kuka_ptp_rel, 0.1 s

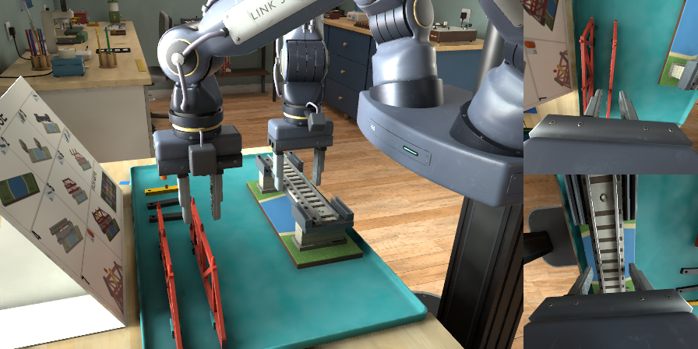R joints -20 57 12 109 -52 36 -15, 378 3 84, 0 0 -100, 100 0 0, 66. L joints 5 58 18 72 -42 60 -61, 587 154 131, 0 0 -100, -100 0 0, 30. Torso joints 541. Base. Camera 666 700 444, -27 -87 -42, -96 29 1

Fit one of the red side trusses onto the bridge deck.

R: PTP_REL {A1 0.03, A2 -0.58, A3 0.39, A4 0.12, A5 0.41, A6 0.53, A7 -0.26}
L: PTP_REL {A1 0.04, A2 0.30, A3 -0.11, A4 -0.01, A5 -0.11, A6 -0.31, A7 0.06}
